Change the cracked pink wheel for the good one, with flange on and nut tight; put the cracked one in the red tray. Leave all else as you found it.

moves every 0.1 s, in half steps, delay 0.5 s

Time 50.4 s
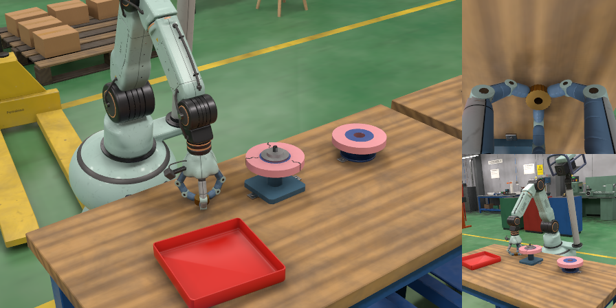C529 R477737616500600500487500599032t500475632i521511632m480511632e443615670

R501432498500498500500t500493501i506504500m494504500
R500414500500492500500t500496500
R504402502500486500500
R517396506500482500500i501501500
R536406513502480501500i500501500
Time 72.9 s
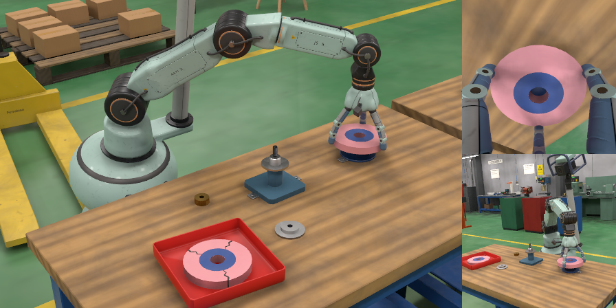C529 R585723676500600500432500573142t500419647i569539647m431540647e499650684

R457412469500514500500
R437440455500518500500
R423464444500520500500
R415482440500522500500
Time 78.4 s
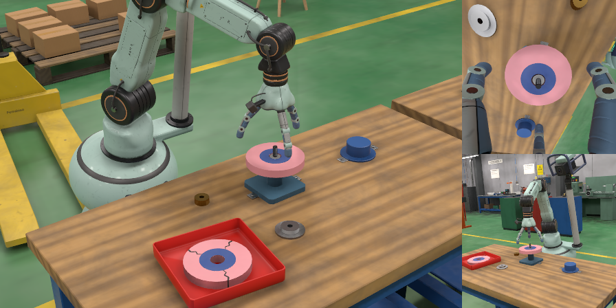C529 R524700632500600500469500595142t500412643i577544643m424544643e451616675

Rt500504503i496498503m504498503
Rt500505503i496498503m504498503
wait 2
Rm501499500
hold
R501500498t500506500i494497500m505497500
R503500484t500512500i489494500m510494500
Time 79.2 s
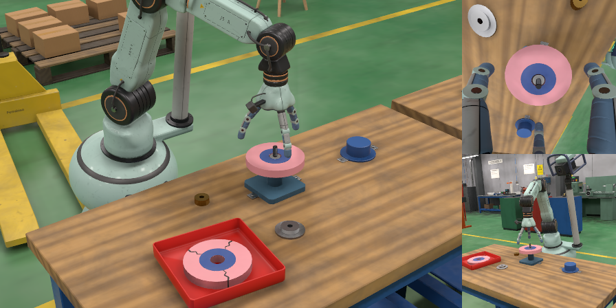C529 R524700632500600500469500595142t500416646i573542646m427542646e451616675

R505500467t500512500i490494500m510494500
R508500446500502500500t500509500i491495500m509495500
R511500425t500506500i491494500m509495500
R512502408500504500500t500505500i491494500m510495500
R514502400500504500500t500505500i491495500m509495500
R515500399500504500500t500506500i490495500m509494500
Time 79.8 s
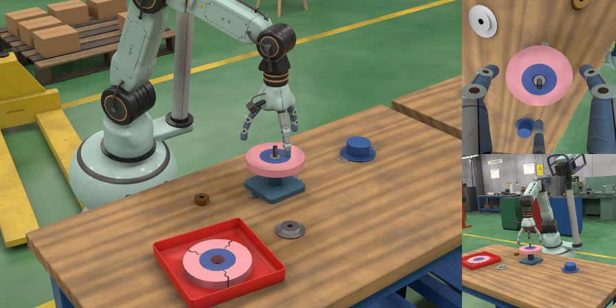C529 R524700631500600500469500595136t500424647i566538647m434538647e452617674

R515502399498504499500t500507500i490495500m509494500
R515514403498506499500t500508500i490494500m510494500
R513530411498506499500t500508500i490494497m510495498
R510560436498504499500t500508500i490494493m510494493
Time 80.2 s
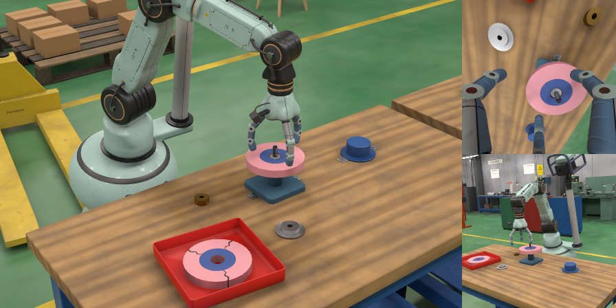C529 R526700615500600500471500596111t500435647i554531647m446531647e458622667

R506584463498504499500t500508500i490494489m510494489
R503586484t500509499i493496491m509495488
R501578494500502500500t500511493m504498494
R500558500500502500500t500512490i497498496m503499496
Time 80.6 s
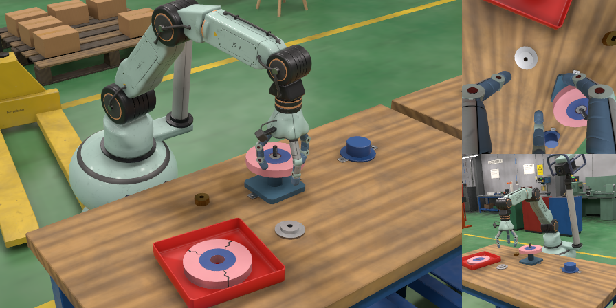C529 R529701593500600501474499597089t500443647i543525647m456525647e467634653

R500538500t500511488i498499497
R499518502t500513495i491495495m509495495
Rt500499501i500500499m500500499
Rt500500499
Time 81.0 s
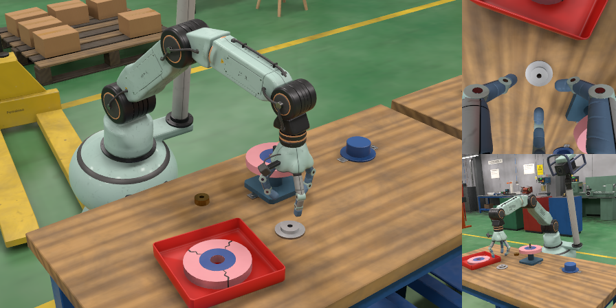C529 R531717583500600500477500597062t500453647i530518637m470517637e471643646

hold
R500502500m498501501
R500512500t500500498
R500526500497500501500t500500498
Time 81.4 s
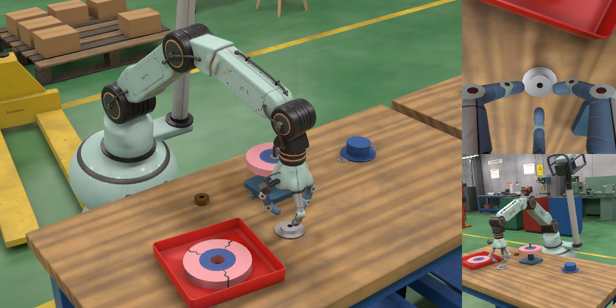C529 R530726583500600501478499598046t500468635i526515633m474516632e472645645

R498536499
R499536502500500500500
R500530500
R500520500
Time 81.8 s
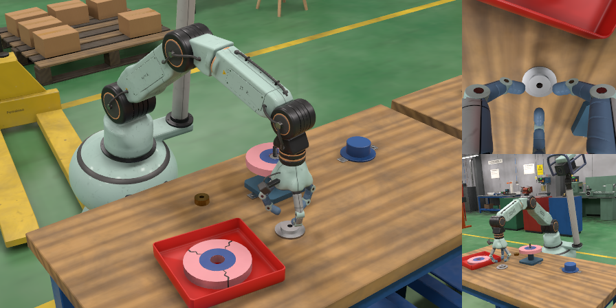C529 R530726583500600500478500598048t500468634i527516633m473516632e472644645

hold
R500502500
hold
hold
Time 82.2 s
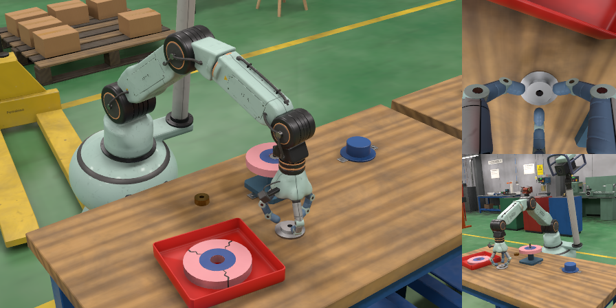C529 R530733583500600500478500598048t500468632i528516633m472516633e473646644

Rt500504500i496497500m504497500
hold
Rt500504500i496498500m504497500
Ri500501500m500500501
Ri499500500m501500500
Rt500506498i493496497m507496497
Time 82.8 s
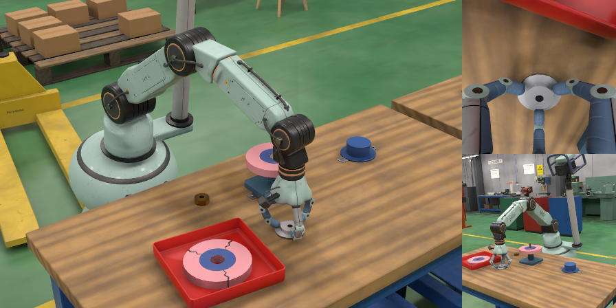C529 R530736583500600500478500598048t500468632i528516633m473516632e474647644

Rt500510496i486492493m513493493
Rt500513493i483490489m517490489
R500492500t500512494m516491490
R500480500i484491490
R500456500
R500434500500498500500
R499412502500496500500
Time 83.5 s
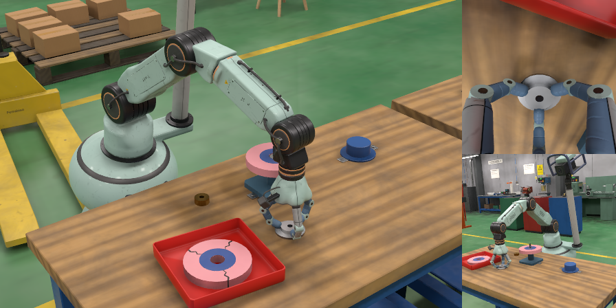C529 R530736583500600500478500598039t500473632i524514632m476514632e474647644

R499402502500492500500
R499396511500486500500
R496402527500484500500
R494418550500484500500
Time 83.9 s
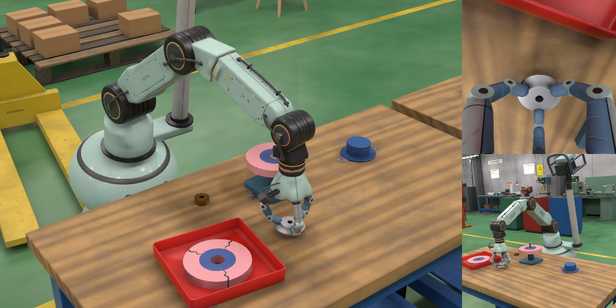C529 R530731583500600500478500598038t500474632i524514632m477513632e473645644

R489450579502484501500
R486478595502482501500
R485492601500484500500
R486496604500486500500
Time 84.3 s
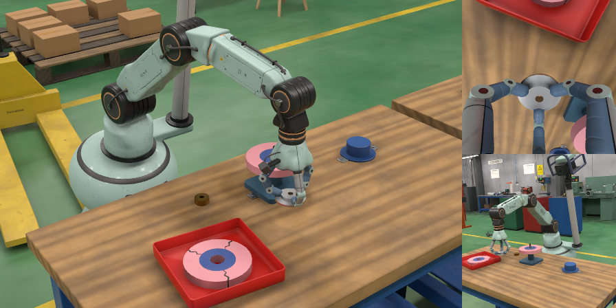C529 R530711584500600499472501596038t500474632i524514632m477513632e470641647

R487498607502488501500
R487502598502492501500
R488508587
R491514566
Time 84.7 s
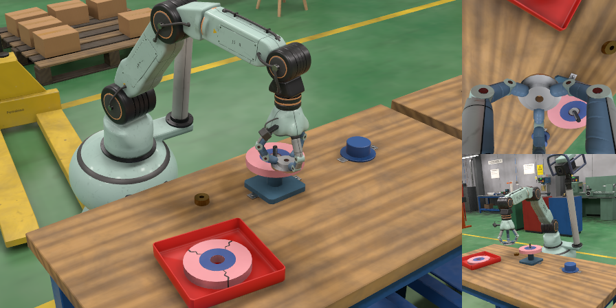C529 R528699600500600500459501591038t500474632i524514632m477513632e464629658

R496522538
R499520513
hold
R500500500
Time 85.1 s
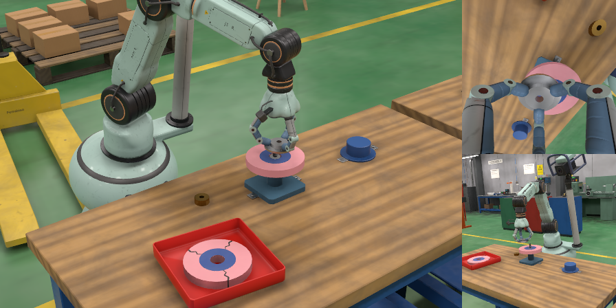C529 R525699622500600499452501588038t500474632i524514632m477513632e455619671

R500498500500498500500
hold
R500500500500500500500t500512493i485491492
hold
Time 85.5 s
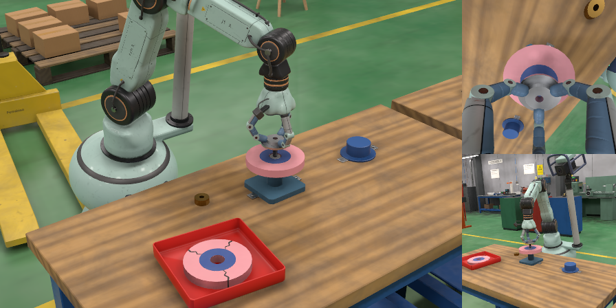C529 R524703632500600499451500587038t500474632i524514632m477513632e452617674

R501500498
R501502498
R500506500
R498510499
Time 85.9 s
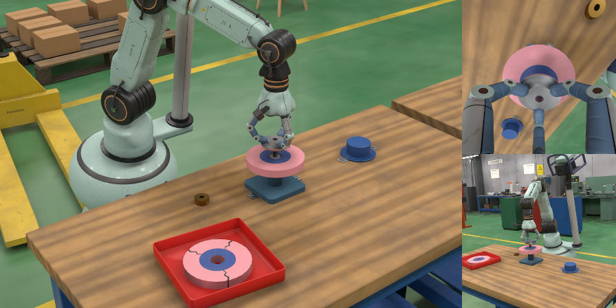C529 R524704632500600500451500587038t500474632i524514632m477513632e452617674

R498510499
R500508500
R500508500
R500510500
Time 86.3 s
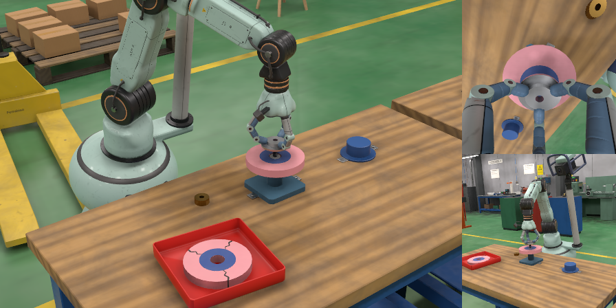C529 R524704632500600500451500587038t500474632i524514632m477514632e452617674

R500510500
R500508500
R500508500
R500508500
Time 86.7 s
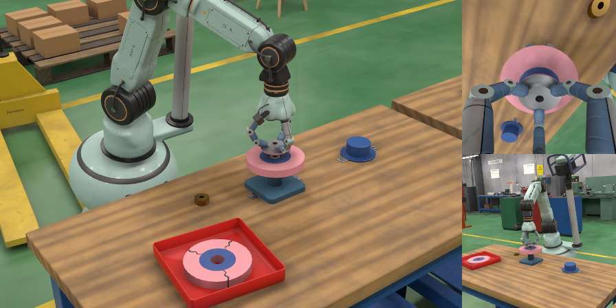C529 R524707632500600500451500587038t500474632i524514632m477514632e453617674

R500508500
R500508500
R500510500
R500508500
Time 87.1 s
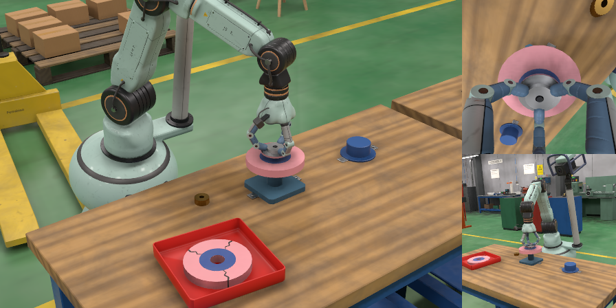C529 R524709632500600500451500587038t500474632i524514632m477514632e453617673

hold
hold
Rt500509495i488493494m512493494
R500496500t500503498i495498498m504497498
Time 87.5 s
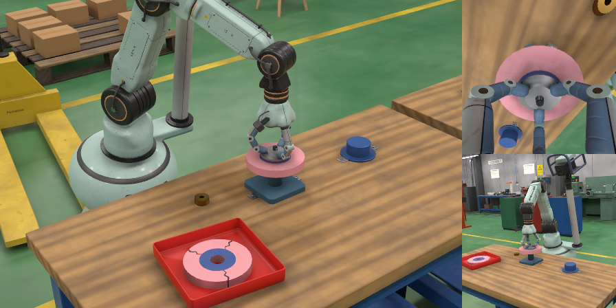C529 R524711632500600500451500587038t500474632i524514632m477514632e454618673

R500490500t500499500i501500500m499500500
R498478499t500497500i502501500m498501500
R496458500t500497500i503501500m498502500
R486444496t500497500i502501500m498501500
R454454485500504500500
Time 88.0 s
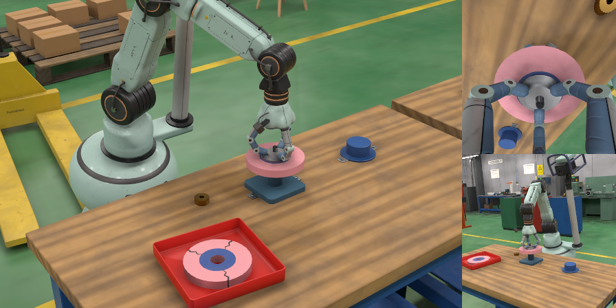C529 R524712632500600500451500587038t500474632i524514632m477514632e454618673

R422474472502508501500t500498500
R405488466502512501500m499500500
R403496467500516500500
R401500467500518500500
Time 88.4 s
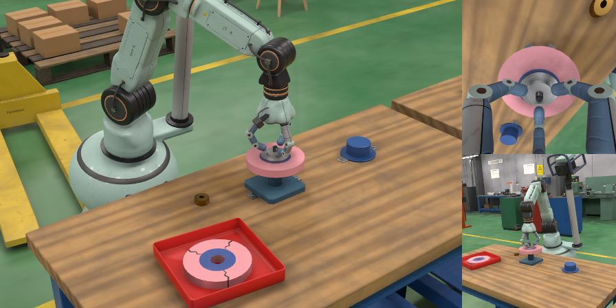C529 R524707632500600500451500587043t500471632i526515633m475515632e453617674

R401502467499518502500t500500501
R404512468499520502500
R411530469499520502500
R434558476499518502500
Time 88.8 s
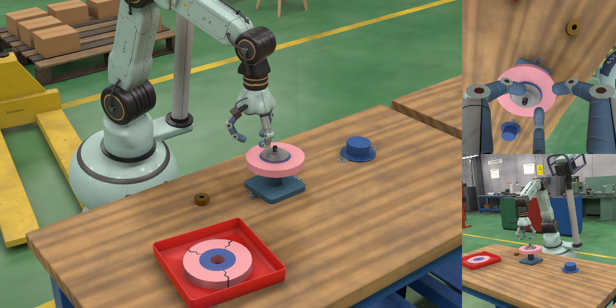C529 R509700626501600500456500590046t500469632i527515633m473515632e443613677

R458582485499516502500
R481588493499512502500
R494582499499508502500
R500562500
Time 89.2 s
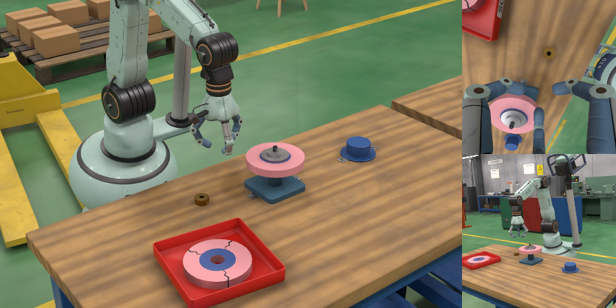C529 R488701619501600500469500595047t500469633i527515633m473515632e435610683

R500540500500502500500
R500518500
hold
hold
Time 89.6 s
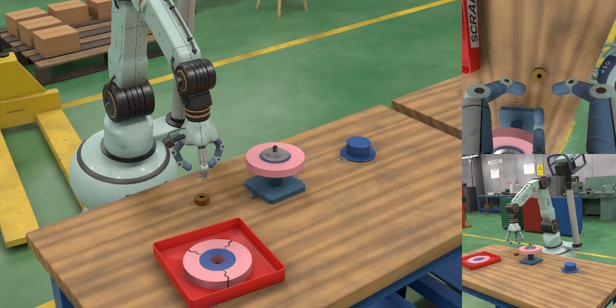C529 R477717616501600500481500598047t500469633i527515633m473515632e436611680

R499512502
R499528502
R502538501
R502538501
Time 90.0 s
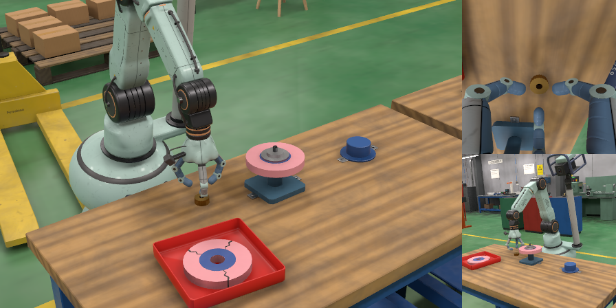C529 R477726616500600500483500599047t500469633i527515633m473515632e439613675

R500532500499500502500
R500520500
R500510500
hold
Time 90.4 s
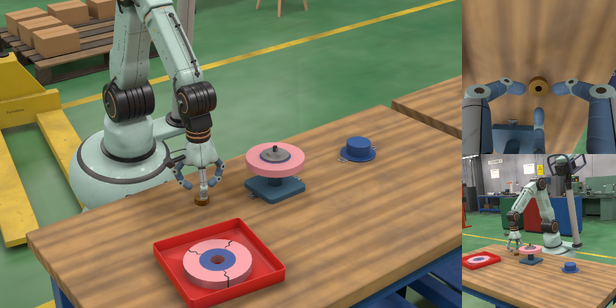C529 R477729616500600500483500599047t500469633i527515633m473515632e440613674

hold
Rt500504500i495498500m504498500
hold
Ri496498500m504498500
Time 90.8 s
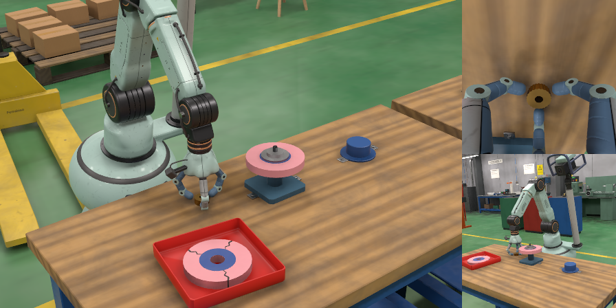C529 R477736616499600500483500599047t500469633i527515633m473515632e443615670

Rt500506500i496497500m504498500
Ri496497500m504498500
Ri496497500m504498500
Rt500500499i498499499m502499499
Rt500503497i493496495m506496496
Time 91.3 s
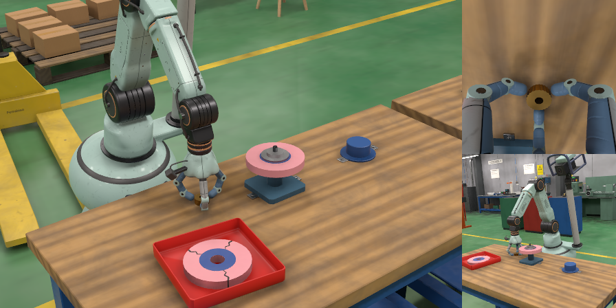C529 R477736616500600500483500599041t500471633i524514633m475514632e443615670

Rt500507495i488493492m511493493
Rt500509495i487493492m512493493
R500496500t500505497i492495496m508496496
R500484500
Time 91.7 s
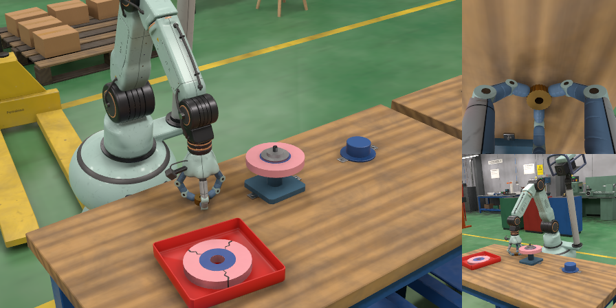C529 R477736616500600500483500599034t500476634i521512633m478513633e443615670

R500468500
R500446500500498500500
R500426500500492500500
R502408501500484500500t500506497i491495495
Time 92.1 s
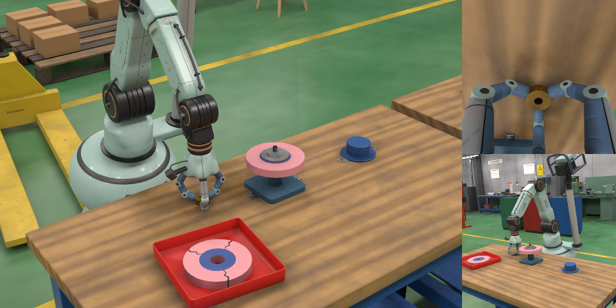C529 R477737616500600500483500599032t500476632i520512632m479511632e443615670

R505396503500476500500t500507496i490495494m510495494
R519400507500472500500t500508496i489494493m511494494
R536410513502468501500m511494493
R561440520502468501500i489493493
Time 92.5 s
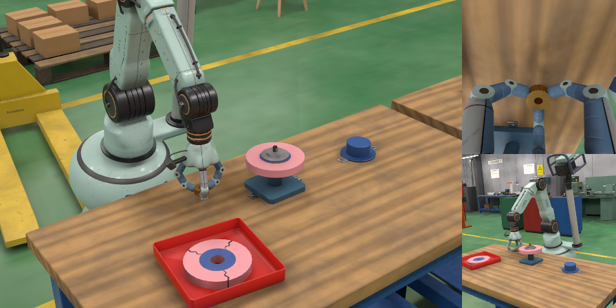C529 R477727616500600500482500598032t500475632i520511632m479511632e440614674

R582472528500470500500
R594490531500468500500
R599498533503468499500
R601500534503470499500
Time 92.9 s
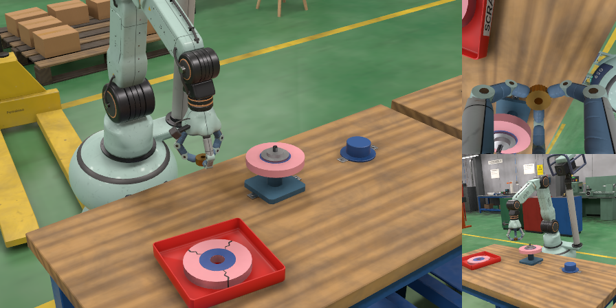C529 R480706617500600499464501593032t500476632i520511632m479511632e435610683

R601502534501474498500
R593506533501482498500
R578512528501490498500
R550520517501494498500
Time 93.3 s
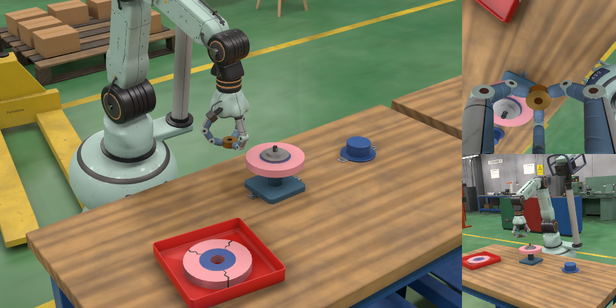C529 R498699623499600499442500581031t500476632i520511632m480511631e437611681

R521524508
R505516503
hold
hold
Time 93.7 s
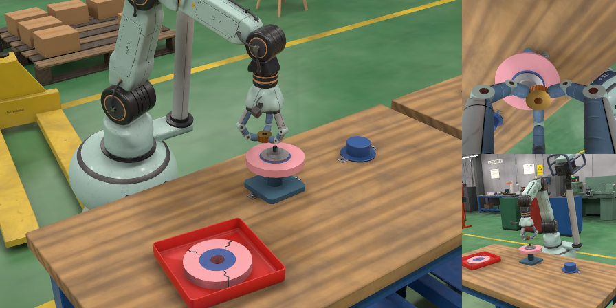C529 R519700630499600500429499570031t500476632i520511632m480511631e447615676

hold
R499500497
R499502497498500499500
R499504497
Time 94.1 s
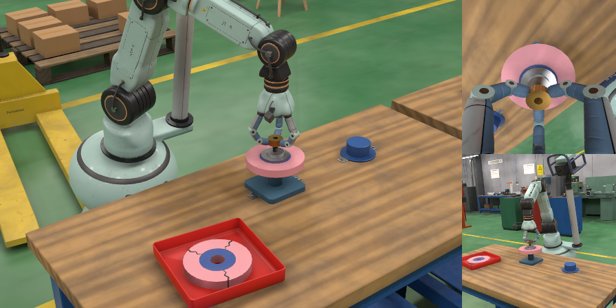C529 R524704632500600500428500569031t500476632i520511632m480511631e452617674

R500506500
R500508500
R500508500
R500508500
R500508500
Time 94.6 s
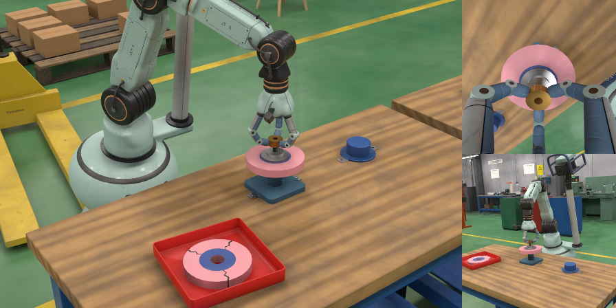C529 R524705632500600500428500569031t500476632i520511632m480511631e452617674

R500510500
hold
hold
hold
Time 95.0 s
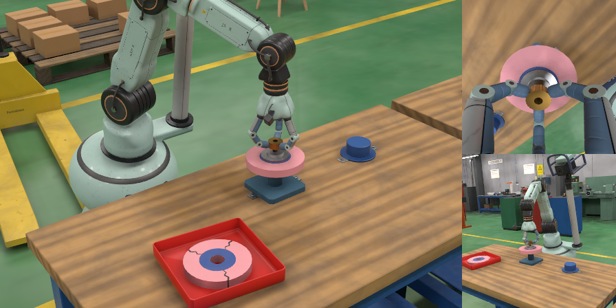C529 R524706632500600499428500569031t500476632i520511632m480511631e452617674

R501498498501544498500
R501498498501586498500
R501498498500600500500m510492494
R501500498500602500500
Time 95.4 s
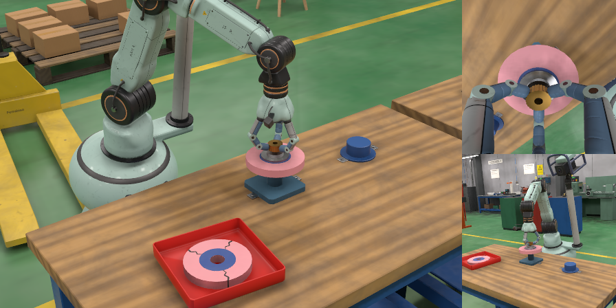C529 R524708632500600499428500569031t500476632i520511632m480512631e453617674

R499500497500602500500
R499498497500604500500
R499498497500604500500
R499500497500604500500
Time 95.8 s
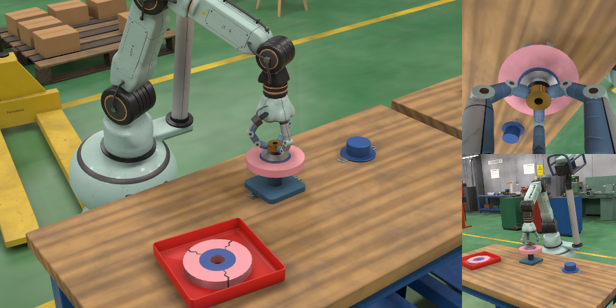C529 R524708632501600500462501592031t500476632i520511632m480512631e452617674

R499500497500602500500
R499498497501604498500
R499498497501602498500
R498500499500604500500
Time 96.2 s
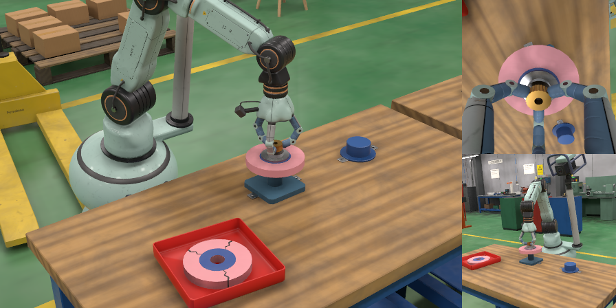C529 R524708632500600499537500593031t500476632i520511632m479511631e453617674

R498500499500602500500
R498500499500602500500
R498500499500604500500
R498500499501604498500
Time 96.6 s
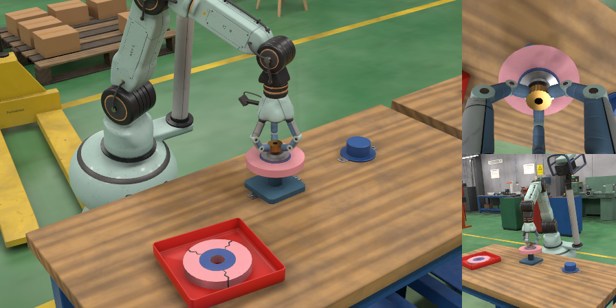C529 R524708632501600499592500540031t500476632i520511632m479511632e453617674

R498500499501602498500
R498500499500602500500
R498500499500602500500
R498500499500602500500
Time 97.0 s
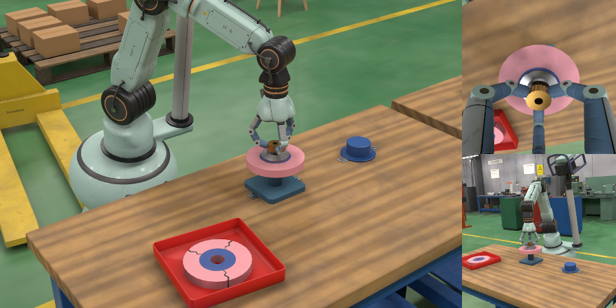C529 R524708632500600499594500465031t500476632i520511632m479511631e453617674

R498500499500600500500
R497500501500602500500
R499500502500600500500
R500500500500602500500
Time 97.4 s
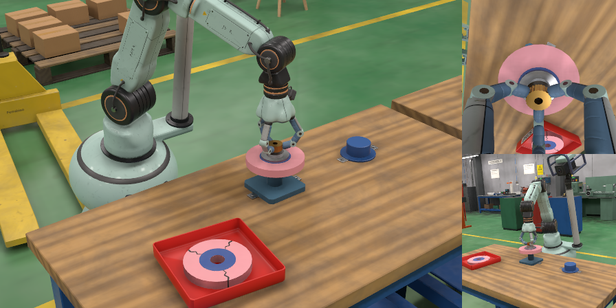C529 R524708632500600500542499409031t500476632i520511632m480511631e453617674

R500500500498600499500
R500500500498600499500
R500500500500604500500
R500498500500602500500
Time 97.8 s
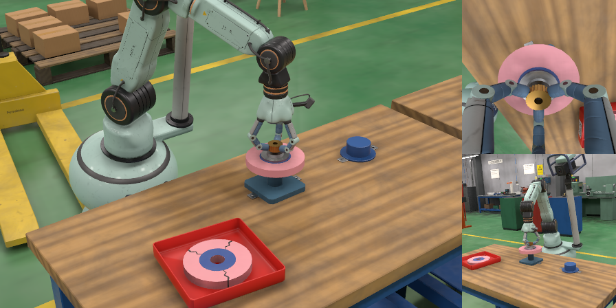C529 R524708632500600500466500406031t500475632i521511632m480511631e453617673

R500498500500602500500
R500500500500596500500
R500500500500560500500
R501498498500520500500
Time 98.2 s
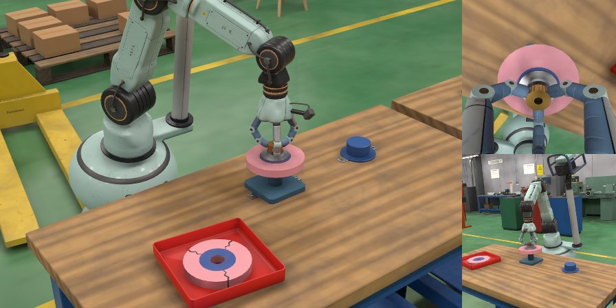C529 R524708632500600499410500455031t500475632i520511632m479511631e453617674

R501498498500504500500
hold
R500500500t500506497i492495495m508495495
R500500500500496500500t500502499i497498499m503498499
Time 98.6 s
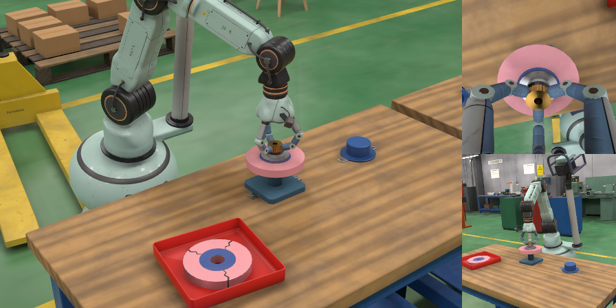C529 R524708632500600500403500525031t500475632i520511632m479511632e453617674

R501500498500492500500t500499500i501500500m499500500
R501500498500480500500t500497500i503501500m497502500
R500500500500462500500t500497500i503501500
R500500500500434500500
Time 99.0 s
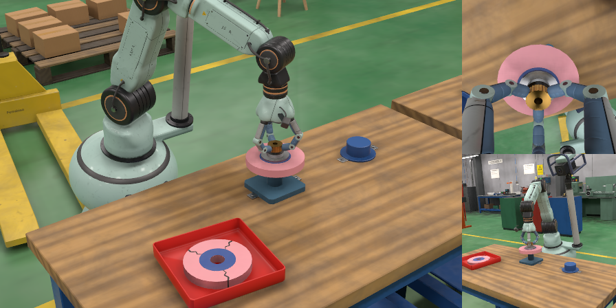C529 R524708632500600500404500529031t500475632i520511632m479511632e453617674

R500500500500408500500
R500500500500396500500i501501500
R500500500500392500500
R500500500500394500500i501501500m499501500
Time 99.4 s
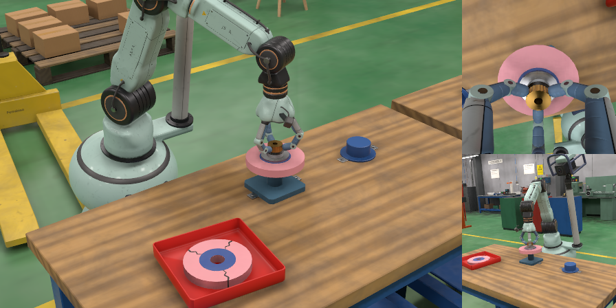C529 R524708632501600500402501518036t500473632i522512632m477512632e453617674

R500500500500394500500
R500500500500394500500m499501501
R500500500499392502500
R500500500499392502500i500501500
